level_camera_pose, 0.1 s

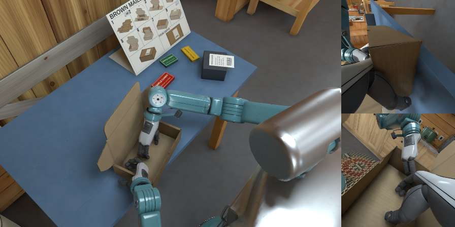R -44 985 513, 10 99 -8, -53 -1 -85, 53, tips 14 13 124, 21 82 125, 5 79 124. L -133 969 404, -72 64 27, -40 -8 -91, 49, tips 16 -15 124, 21 -78 125, 4 -79 126. Base. Camera 1823, 3 82 57, 100 -3 0
R489746378510599492447499415053t500500500i500500500m500500500 L467742351428564527460492409049t500500500i500500500m500500500 B500500500

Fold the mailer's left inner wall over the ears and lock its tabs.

R490749379512599493447500415054t503499500m499501501 L467737350430567526461495408041t500496500i500504500m500505500
